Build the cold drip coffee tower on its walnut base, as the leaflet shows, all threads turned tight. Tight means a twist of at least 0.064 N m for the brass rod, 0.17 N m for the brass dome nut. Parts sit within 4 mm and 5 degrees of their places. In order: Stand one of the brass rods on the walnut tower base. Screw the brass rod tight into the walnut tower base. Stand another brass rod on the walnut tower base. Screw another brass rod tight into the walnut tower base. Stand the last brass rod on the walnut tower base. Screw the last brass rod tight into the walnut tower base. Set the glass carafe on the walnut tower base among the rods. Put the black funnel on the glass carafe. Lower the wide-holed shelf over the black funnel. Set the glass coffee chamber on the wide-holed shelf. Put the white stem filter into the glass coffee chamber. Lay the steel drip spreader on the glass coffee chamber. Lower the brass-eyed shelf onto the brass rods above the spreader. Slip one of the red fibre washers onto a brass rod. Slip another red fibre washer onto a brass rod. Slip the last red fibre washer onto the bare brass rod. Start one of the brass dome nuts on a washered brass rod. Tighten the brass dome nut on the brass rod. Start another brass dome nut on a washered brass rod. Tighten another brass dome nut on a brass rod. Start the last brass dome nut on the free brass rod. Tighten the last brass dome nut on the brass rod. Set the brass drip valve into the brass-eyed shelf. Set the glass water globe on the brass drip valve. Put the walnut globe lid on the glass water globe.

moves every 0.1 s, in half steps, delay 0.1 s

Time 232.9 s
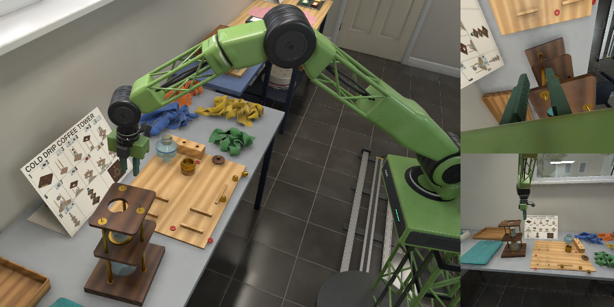C539 R447719486500600500596500473029e547597492

R548552608502506500500
R548550608502506500500
R546552608500508500500
R548554608500508500500
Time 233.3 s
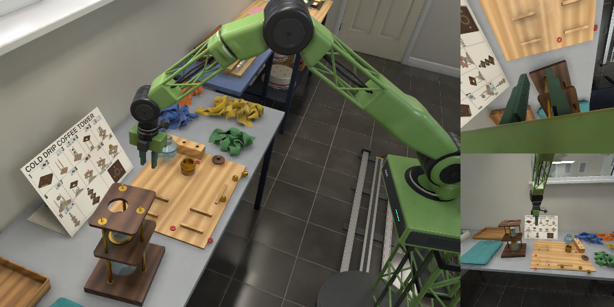C539 R457731509500600500595500468029e548595506

R548552608500508500500
R546552608500508498500
R546552608500508498500
R548552608502508500500
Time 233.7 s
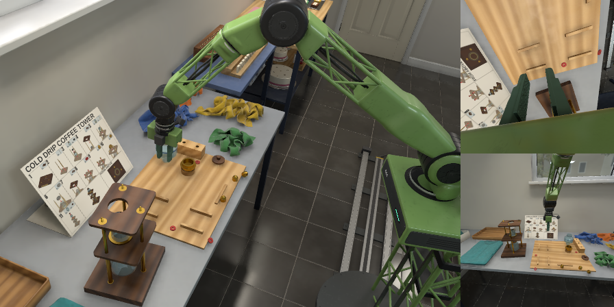C539 R469744536500600500592500462029e549597522

R548552608502506500500
R548554608500506500500
R546554608500508500500
R548550608500508500500
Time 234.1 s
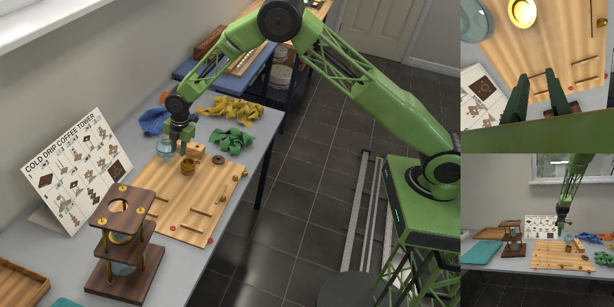C539 R479756559500600500590500457029e549601538

R548550608500508500500
R548554606500508500500
R546558604502508500500
R543566597502506500500
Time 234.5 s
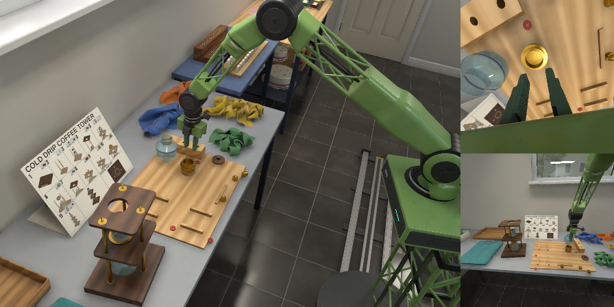C539 R490767583500600500587500451029e551608556

R533582575500504500500
R522590550500504500500
R510574523
R502546506
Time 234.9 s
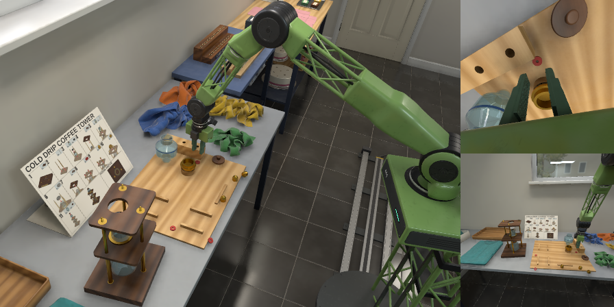C539 R496785597500600499586500448029e551620570

R500520500
hold
hold
hold
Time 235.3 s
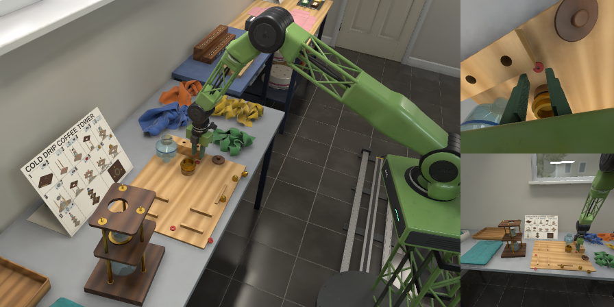C539 R496789597500600500586500448029e549626572

hold
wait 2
R498500498
hold
hold
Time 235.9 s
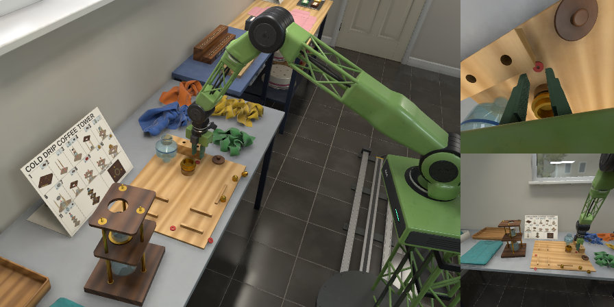C539 R496789597500600500586500448029e549625572

hold
R502516500
R502532500500498498500
R500542500
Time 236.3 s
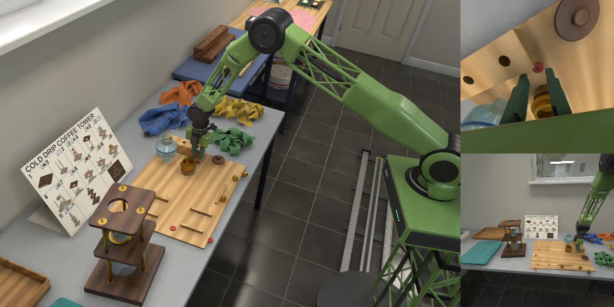C539 R496790597500600500586500448029e549626572

R500538498
R500524500
R500512500
R500506500
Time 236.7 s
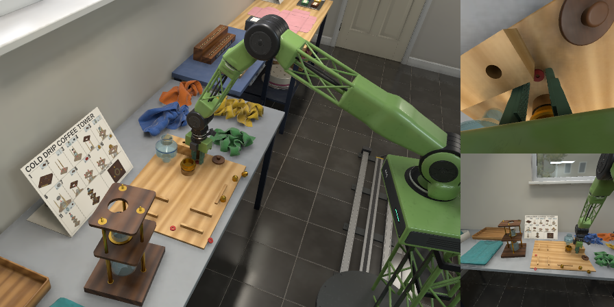C539 R496797597501600500586499449029e547633573

R500506500500500500471
R500504500
R500504500
hold
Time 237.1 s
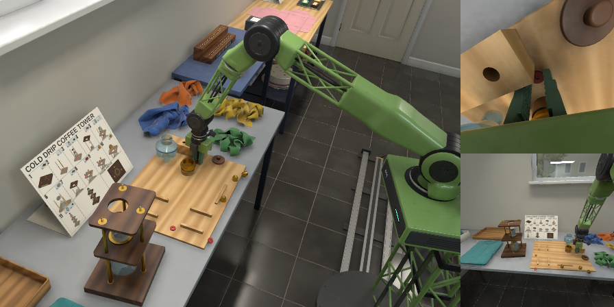C539 R496799597501600500586499449021e546634573

hold
hold
R500486500
R500466498
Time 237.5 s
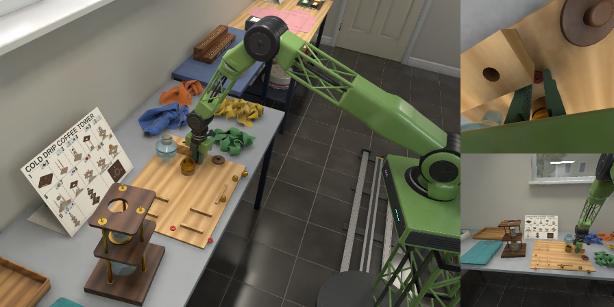C539 R496799597501600500586499449020e546634573

R498436494
R493416485
R487414465
R478422444
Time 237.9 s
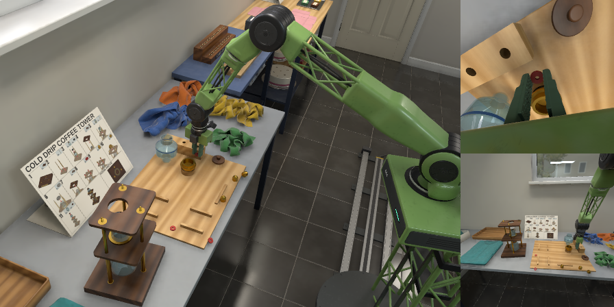C539 R495784595500600500586500449020e549624570

R469434426500498500500
R466442413
R461444403
R458444397
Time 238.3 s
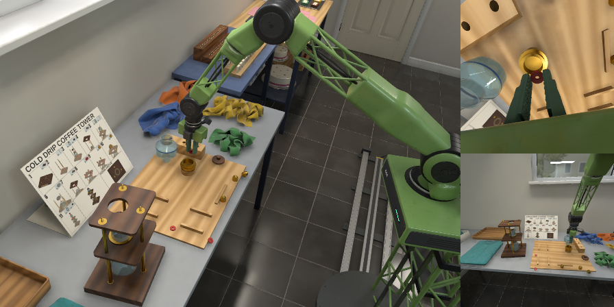C539 R489770578500600500587500450020e550611557

R458442395
R458444395
R458444395500498500500
R458444395
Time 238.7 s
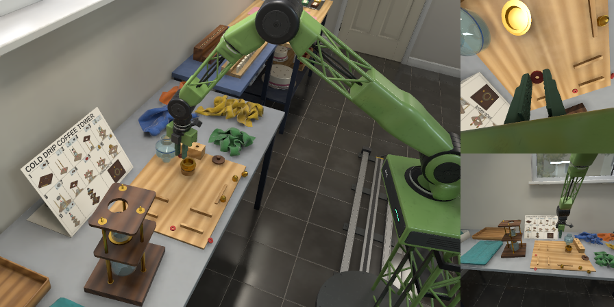C539 R479757555500600500587500450020e548603539

R456444394
R456444396
R458446395
R458444395498498500500
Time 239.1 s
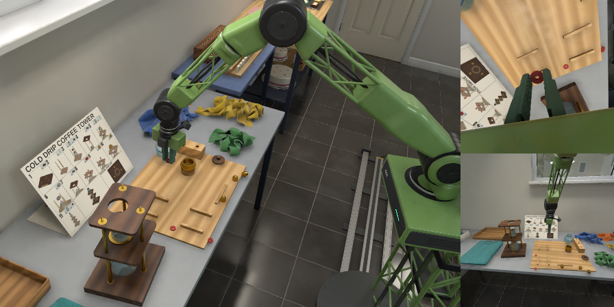C539 R470745532500600501587500451020e548598523

R458442395
R458444395
R458446395
R458444395500498500500
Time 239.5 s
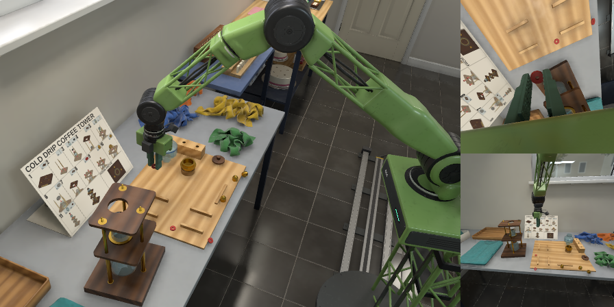C539 R462734511500600500587500451020e549594508

R458444397
R458444395
R458446395
R458444395
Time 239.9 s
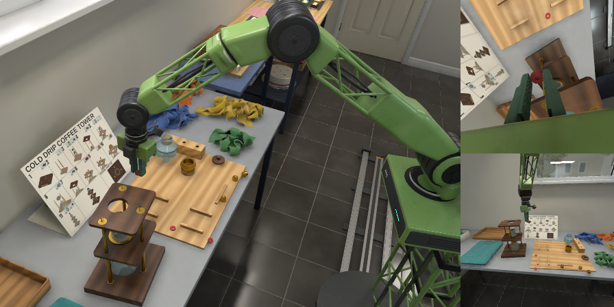C539 R452720486501600500588500452020e549594493

R456444396
R456444394500498502500
R458446395
R459454399
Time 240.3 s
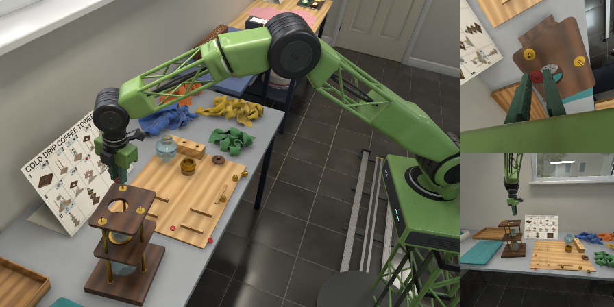C539 R442708462500600501588500453020e548598480

R466478417
R475500438
R486520467498498500500
R495528490
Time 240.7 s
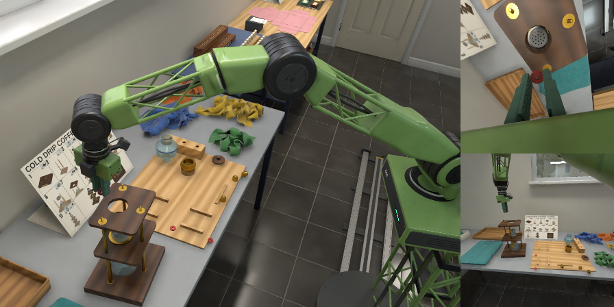C539 R436703447500600501588500453020e545607470

R500520500
R500508500
hold
hold
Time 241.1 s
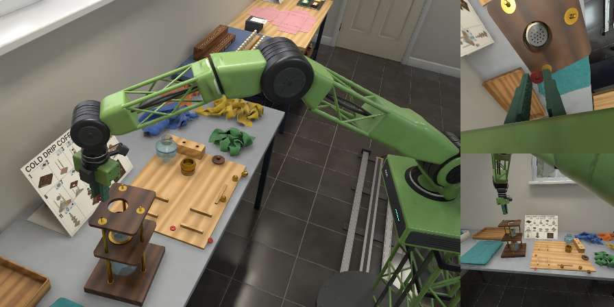C539 R436707445500600500589500454020e544609469

hold
B500500506
B500500512
B500500512
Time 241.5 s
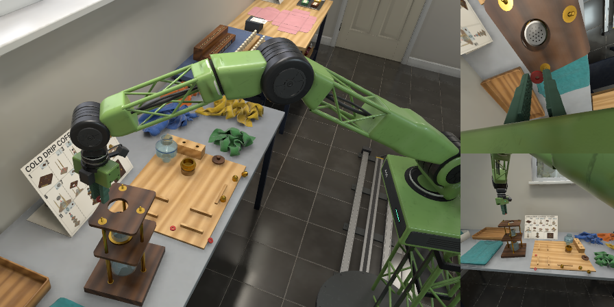C539 R436708443500600500589500455020e544609468

hold
hold
hold
hold
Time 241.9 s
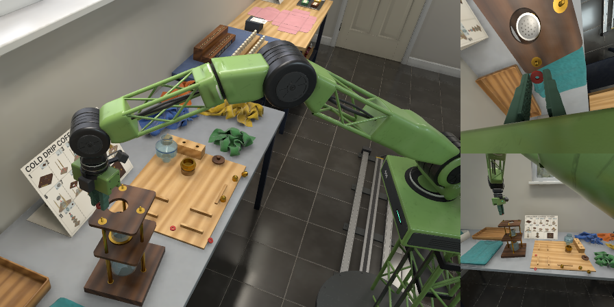C539 R437707438500600500590500456020e544609464

hold
R500514500
R500528500
R498542500
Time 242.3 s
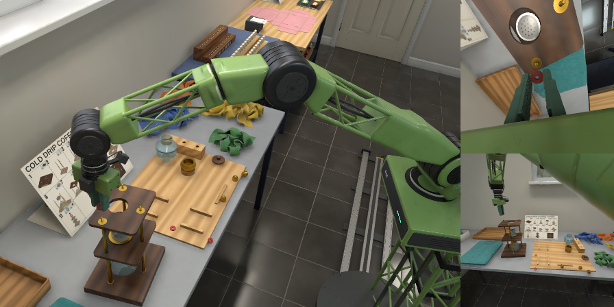C539 R437709438500600500590500456020e544610464

R498544500
R498542500
R500536500
R500528500
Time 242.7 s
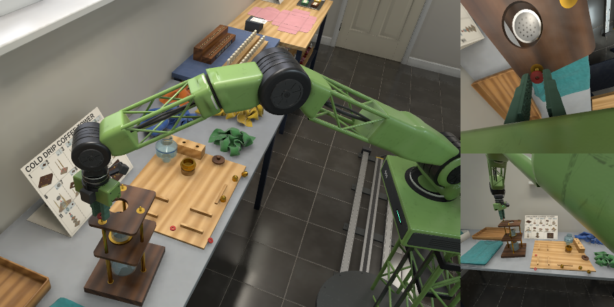C539 R437719438500600500590500456020e542614464

R500520500
R500514500
R500508500
R500504500
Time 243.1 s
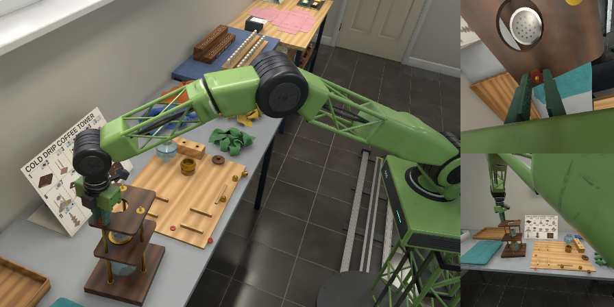C539 R437723438500600500590500456020e541616464

hold
hold
R500502500502500500510
R500502500502500500509
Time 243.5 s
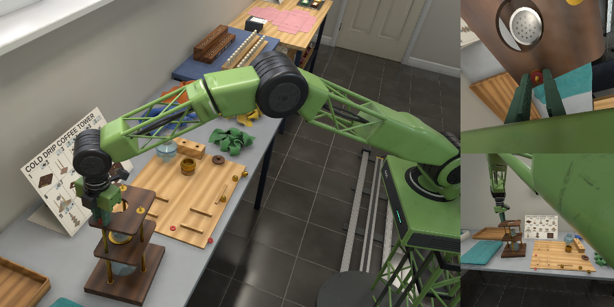C539 R437723438500600500590500456020e541616464

hold
hold
R500500500
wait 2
R500482500
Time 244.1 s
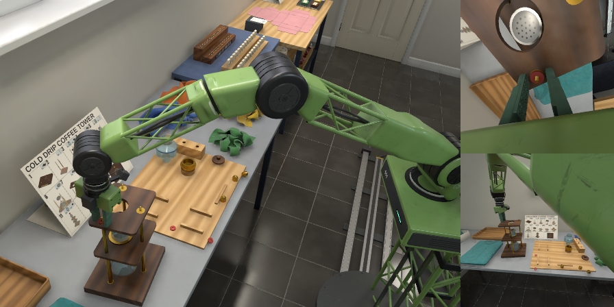C539 R437723438500600501590500456029e541616463

R502464502
R505444514506498500500
R512438533518496501500
R523456564534492505500
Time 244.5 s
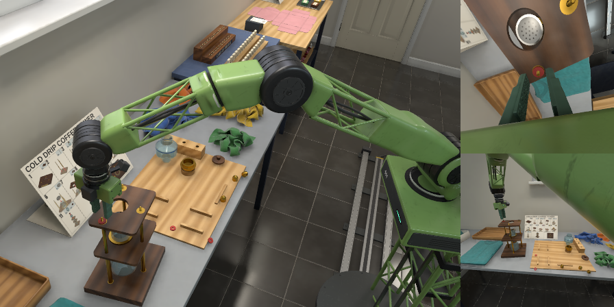C539 R438714441500600504590502457029e543612464

R535482593550486508500
R538504607553478510500
R538514607551472510500
R540516603548466508500
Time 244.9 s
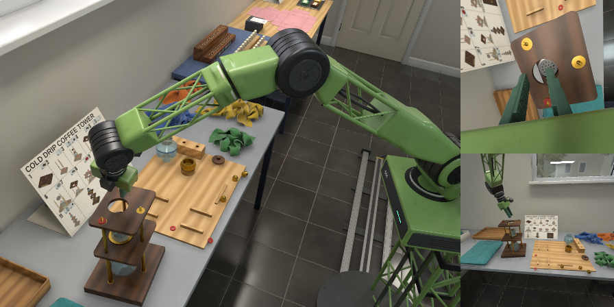C539 R445711460491593536594520473029e549601463

R541518591542462505500
R544518584538460505500
R549518572532458502500
R552518562526458500500
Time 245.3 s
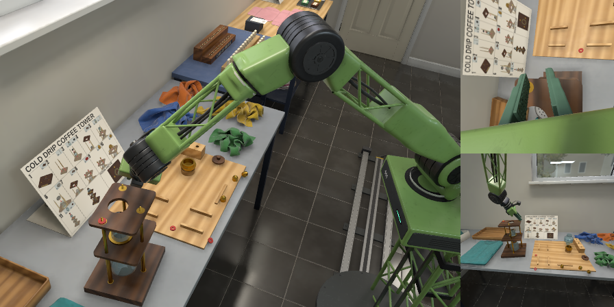C539 R453714477476580555596528503029e555591465

R556518554522456498500
R561518545518454495500
R565520537517454491500
R568522533513452489500
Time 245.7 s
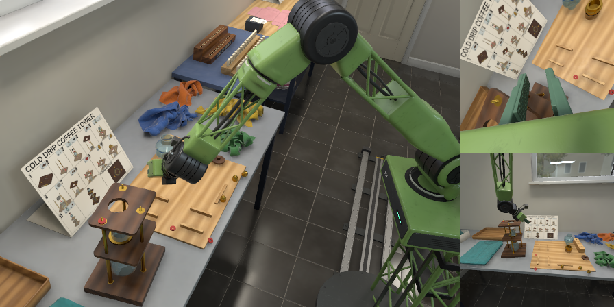C539 R467719490455570556588522543029e561582470

R576526530509450483500
R584526528506448478500
R590532525502448474500
R588538525500450470500
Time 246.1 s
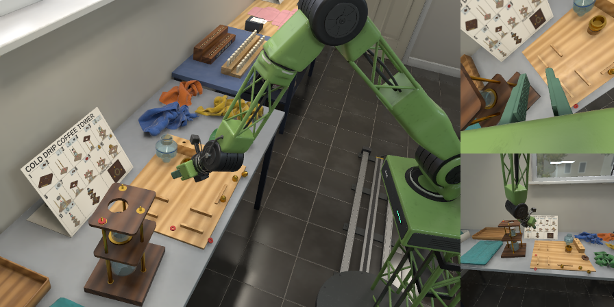C539 R484724497446573541567508574029e566574478

R563536517500464476500
R529530508499482488500
R508520503498494496500
R502506500500498498500
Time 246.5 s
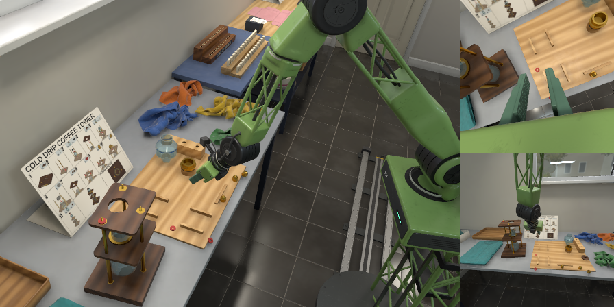C539 R495732500449581529549500587029e568571486

hold
R498500498
hold
hold
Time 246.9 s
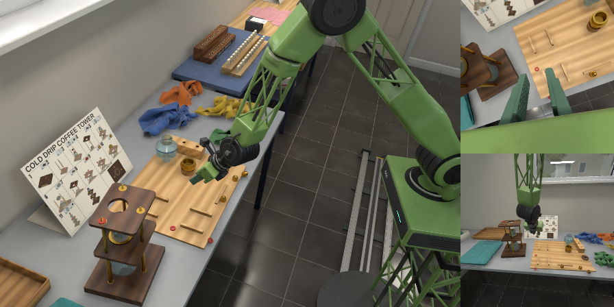C539 R495732500449581529549500587029e567572486

B499497501
B497488506
B493475512
B489462518
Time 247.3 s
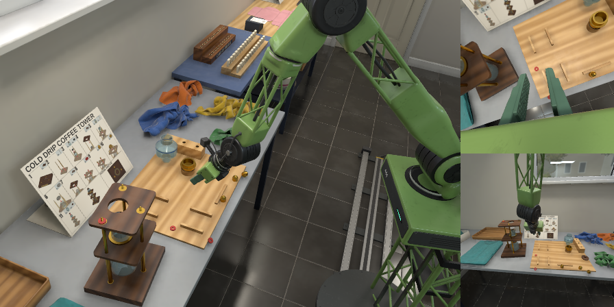C539 R496732500449581529548499588029e568572487

B487452523
B484445527
B481443528
B480444528
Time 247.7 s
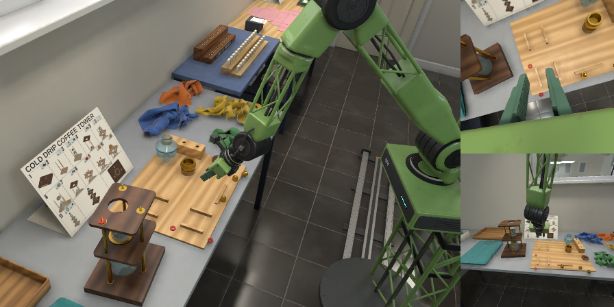C539 R505732506447581525541500591029e576572497

B481449525
B483458521
B487469516
B492481510
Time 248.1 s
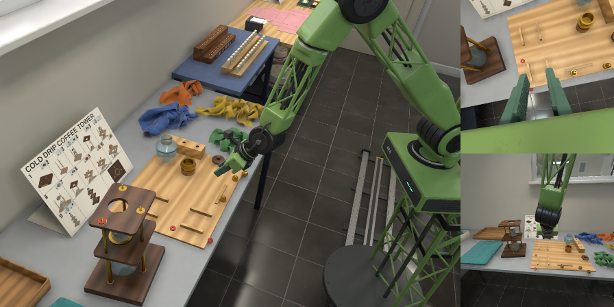C539 R515732512445581521535500594029e587572508

hold
hold
hold
hold
